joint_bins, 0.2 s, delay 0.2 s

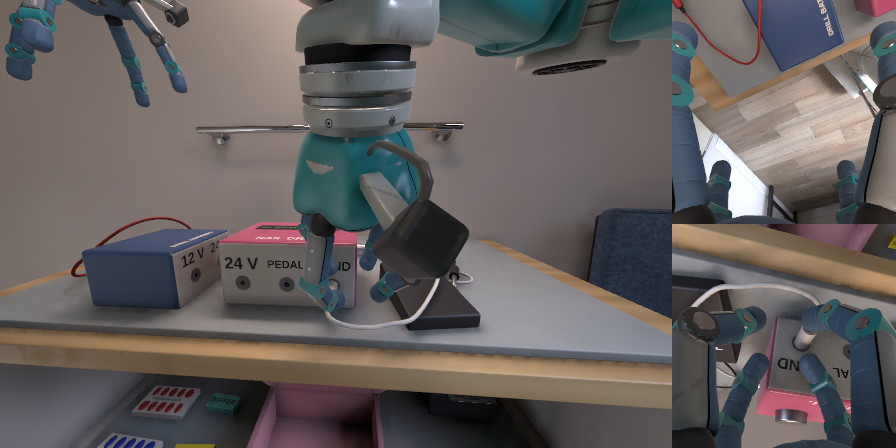R joints 103 37 -79 131 81 -95 76, 348 -83 73, 37 -12 -92, 73 65 20, 37, tips 0 -25 123, 25 0 123, 0 25 123, -25 0 123. L joints 124 50 -90 75 -58 98 -39, 502 162 272, 0 0 -100, 0 -100 0, 126, tips 0 73 123, 73 0 123, 0 -73 123, -73 0 123. Torso joints 314. Base. Camera 169 -22 158, 95 -24 -19, -24 -97 0

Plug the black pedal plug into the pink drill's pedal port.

118 162 134 140 125 151 59 74 128 128 128 128 128 128 128 128 128 128 128 128 128 128 128 128 128 128 128 255 128 128 128 128 128 128 128 128 128 128 128 128 128 128 128 128
